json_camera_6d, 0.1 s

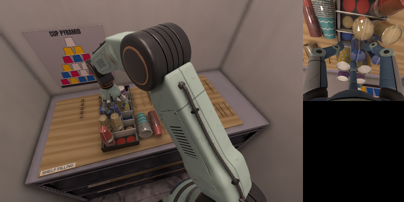R -185 30 712, 7 67 74, -98 -7 16, 55, tips 0 -35 146, 30 18 146, -31 17 147. Base. Camera 737, 0 -66 -75
{"arm": {"position": [-0.185, 0.030, 0.712], "rotation": [-0.161, 0.741, -0.651, -0.984, -0.074, 0.160], "gripper": 0.055, "thumb": [0.000, -0.035, 0.146], "index": [0.030, 0.018, 0.146], "middle": [-0.031, 0.017, 0.147]}, "base": [0.000, 0.000, 0.000]}

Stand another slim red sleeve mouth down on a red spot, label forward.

{"arm": {"position": [-0.179, 0.017, 0.703], "rotation": [-0.161, 0.742, -0.651, -0.984, -0.074, 0.159], "gripper": 0.055, "thumb": [0.000, -0.035, 0.146], "index": [0.030, 0.018, 0.146], "middle": [-0.031, 0.017, 0.147]}, "base": [0.000, 0.000, 0.000]}
